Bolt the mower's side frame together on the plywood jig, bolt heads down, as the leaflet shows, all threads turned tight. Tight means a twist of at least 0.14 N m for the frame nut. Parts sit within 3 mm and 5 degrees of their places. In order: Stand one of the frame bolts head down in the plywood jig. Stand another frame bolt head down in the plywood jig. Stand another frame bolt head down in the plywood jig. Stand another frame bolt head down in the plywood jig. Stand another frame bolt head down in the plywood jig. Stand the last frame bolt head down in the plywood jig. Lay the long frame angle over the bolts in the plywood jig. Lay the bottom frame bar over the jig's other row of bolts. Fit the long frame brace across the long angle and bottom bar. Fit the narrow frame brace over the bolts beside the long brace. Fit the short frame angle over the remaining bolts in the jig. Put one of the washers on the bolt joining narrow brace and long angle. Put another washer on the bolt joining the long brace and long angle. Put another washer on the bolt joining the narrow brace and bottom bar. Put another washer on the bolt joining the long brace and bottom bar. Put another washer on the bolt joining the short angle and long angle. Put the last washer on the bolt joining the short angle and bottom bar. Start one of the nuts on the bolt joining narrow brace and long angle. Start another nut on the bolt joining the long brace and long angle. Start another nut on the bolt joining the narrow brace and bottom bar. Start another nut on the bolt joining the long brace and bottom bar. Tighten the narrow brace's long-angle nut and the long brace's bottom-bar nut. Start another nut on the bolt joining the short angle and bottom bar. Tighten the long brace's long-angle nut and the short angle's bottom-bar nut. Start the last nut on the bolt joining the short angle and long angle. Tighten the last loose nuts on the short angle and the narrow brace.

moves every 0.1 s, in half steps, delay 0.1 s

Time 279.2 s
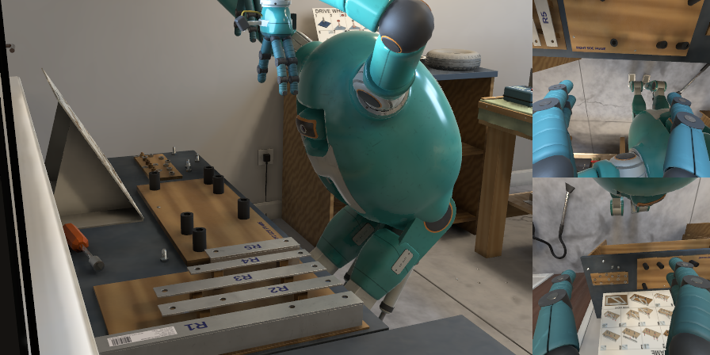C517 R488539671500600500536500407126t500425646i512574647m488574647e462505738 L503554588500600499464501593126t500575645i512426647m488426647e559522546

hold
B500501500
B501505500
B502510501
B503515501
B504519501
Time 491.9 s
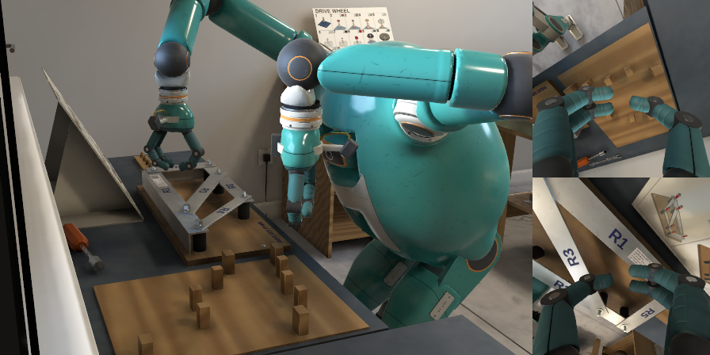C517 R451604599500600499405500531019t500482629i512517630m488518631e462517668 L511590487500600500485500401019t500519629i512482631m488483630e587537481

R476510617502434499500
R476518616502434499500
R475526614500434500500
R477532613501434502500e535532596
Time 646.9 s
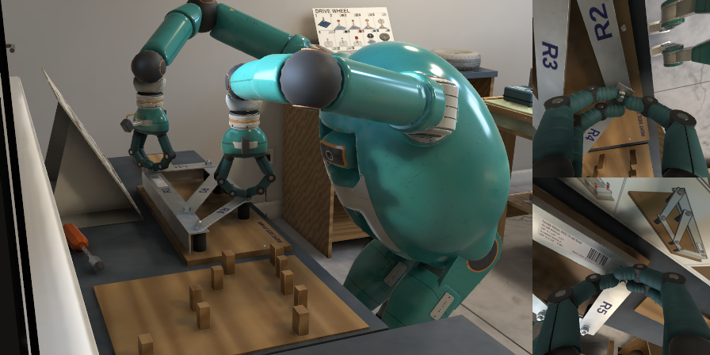C517 R436611618500600500421500562001t500488630i512499626m488514632e459528685 L489611574500600500600500499003t500512630i512487632m488498628e516540505

R501504502500524500500t500499499i500501500m500500499 L498502501500524500500t500500499i500500499m500499499
Rt500497499i500503500m500502499 Lt500502500i500498500m500497500
Rt500496500i500504500m500503500 L501502502500498500500t500503499i500496499m500496500
Rt500495500i500505500m500505500 Lt500505500i500495500m500495501
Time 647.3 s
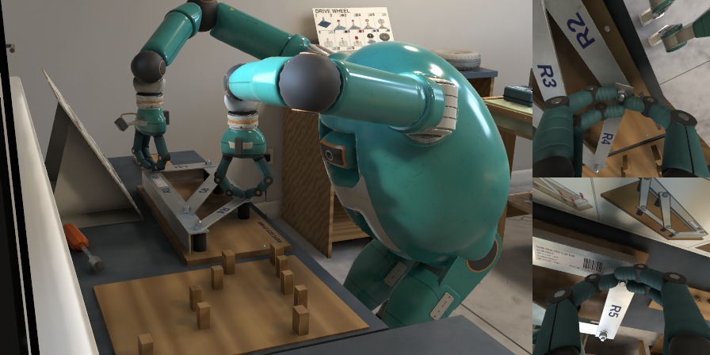C517 R435611618500600500434500575003t500487629i512501626m488514631e459527685 L488612574500600500598500481005t500513629i512486632m488497627e516541505

Rt500495500i500513502m500508500 L500500500t500507500m500488502
Rt500496500i500513503m500506500 Lt500504500m500489502
Ri500511503m500501499 Li500499499m500491502
Ri500507503m500498500 Li500500499m500495501
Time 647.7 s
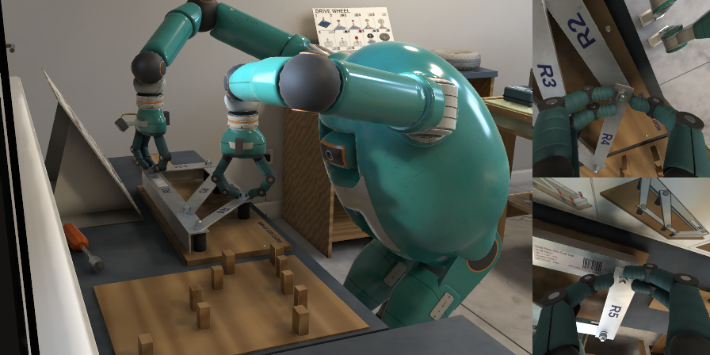C517 R435612618500600500434500575017t500482629i512512628m488520631e459527685 L488612574500600500598500481018t500519629i512482631m488486629e516541505

Lt500499500m500497501
Ri500502501m500498500
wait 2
R498498501 L500498500
R500492500 L500494500
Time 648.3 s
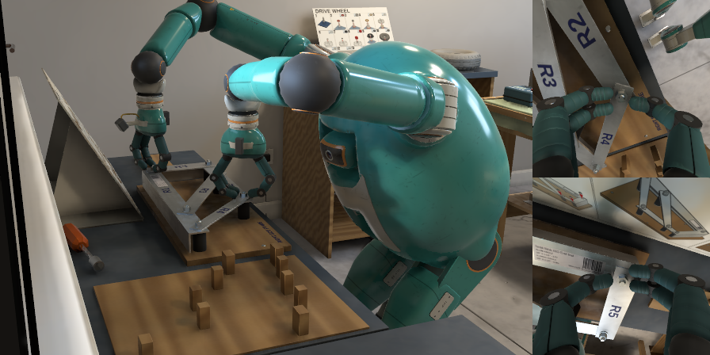C517 R435612618500600500434500575019t500481629i512517631m488518631e459527685 L488612574500600500598500482019t500518629i512482630m488483630e516541505

R502474501500496500500e507486502 L500480500500498500500
R507454502500490500500e512478507 L500468500500492500500
R519430507500472500500e518474520 L501468498500470500500
R533410511502452499500e523472529 L501472498500448500500
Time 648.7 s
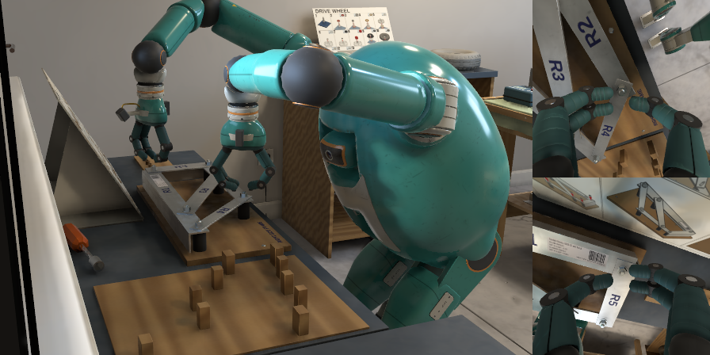C517 R436606618500600500432500573019t500481629i512517631m488518631e460525686 L488608574500600500599500484019t500518629i512482630m488483630e517539505

R546400516500440500500e529472535 L501468496500430500500
R556410519499440498500e526484538 L503466495499420498500e515468500
R552434520502452499500e516498533 L501462496499414498500e517464501
R542462517502468499500e509502522 L501462496500412500500e517466501
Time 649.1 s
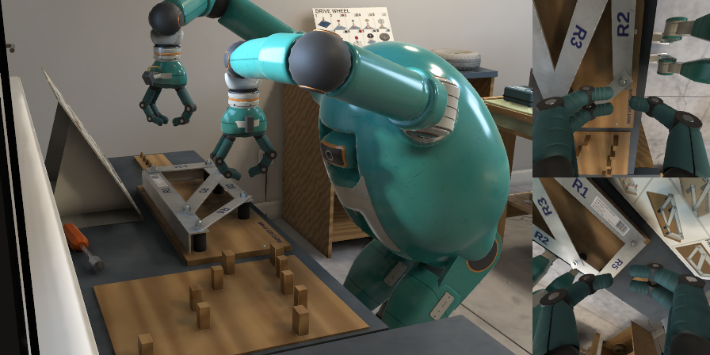C517 R447584622500600499407500536019t500481629i512517631m488518631e466519694 L489600573500600500591500540019t500518629i512482630m488483630e520533505

R523484508502484499500 L500464494500410500500e517468501
L500464494500412500500e519468501
L503466495500412500500e518468503
R500502500499500498500 L503466495500412500500e518468505
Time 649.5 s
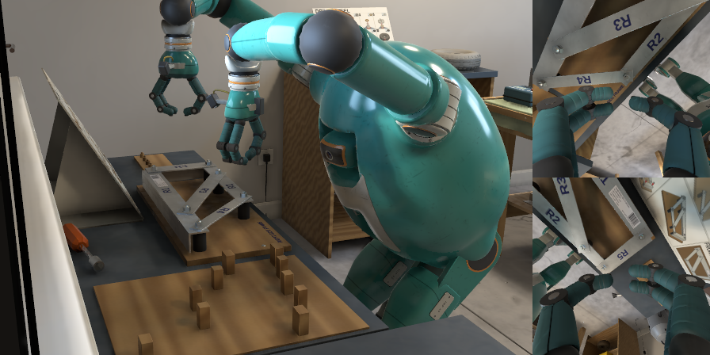C517 R451581624500600500403499526019t500481629i512517631m488518631e467520697 L489592572500600500546500589019t500518629i512482630m488483630e523525505

R500500500 L500468494500412500500e518470505
L501470496501412498500e518472505
L501472496501412498500e518472505
L502474493500412500500e518474505
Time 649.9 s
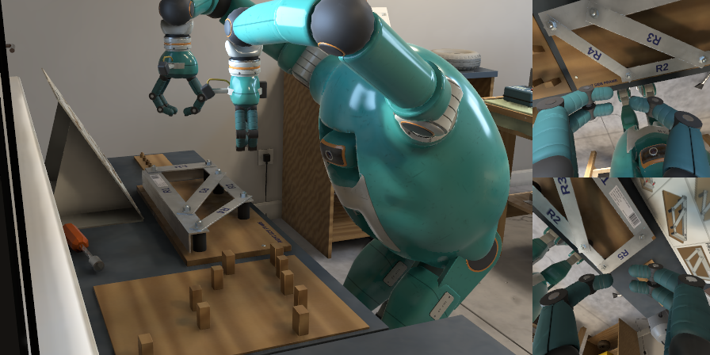C517 R451581624500600500403500525019t500481629i512517631m488518631e467520697 L489584571500600500481500598019t500518629i512482630m488483630e528519506

L502470487500412500500e525472501
L505464480499412498500e525484493
L507476473499414498500e523498485
L507494467500414500500
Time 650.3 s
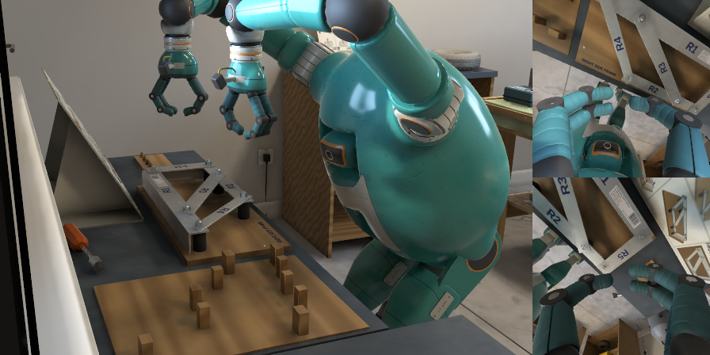C517 R451581624500600500403500525019t500481629i512517631m488518631e467520697 L490578567500600500424500565019t500518629i512482630m488483630e533514506

L506504463500412500500e524508476
R500500500 L506508463499412498500e520514475
L505512467499420498500
L503512476499432498500
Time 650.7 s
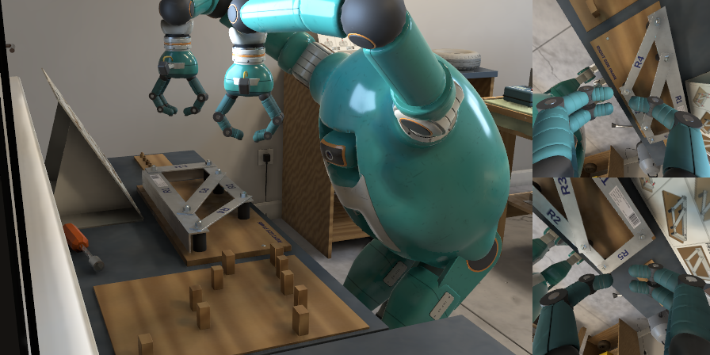C517 R451581624500600500403500525019t500481629i512517631m488518631e467520697 L491579559500600500400500505019t500518629i512482630m488483630e538515500

L502508487500450500500
L503506491500468500500
L502504493500484500500
hold
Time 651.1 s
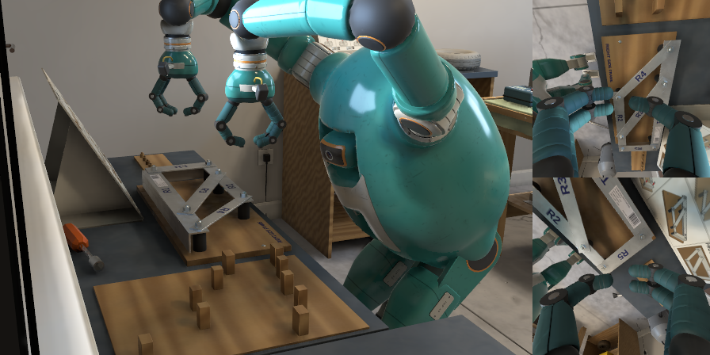C517 R451581624500600500403500525019t500481629i512517631m488518631e467520697 L492580556500600500404500472019t500518629i512482630m488483630e541516498

hold
hold
hold
hold
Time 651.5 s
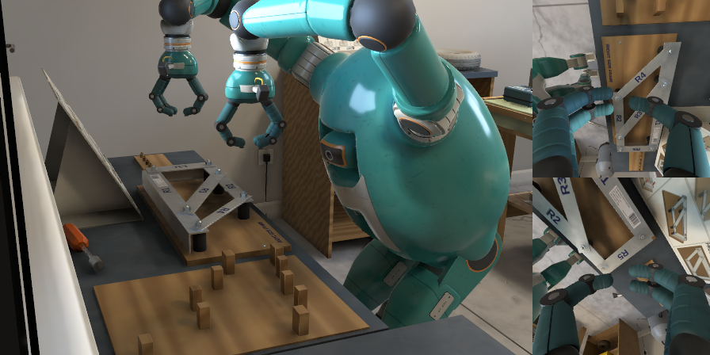C517 R451581624500600500403500525019t500481629i512517631m488518631e467520697 L492580556500600500404500472019t500518629i512482630m488483630e541516498

hold
hold
hold
hold
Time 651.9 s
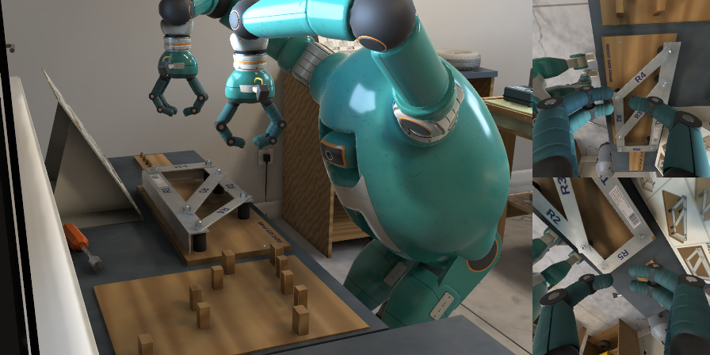C517 R451581624500600500403500525019t500481629i512517631m488518631e467520697 L492580556500600500404500472019t500518629i512482630m488483630e541516498

done
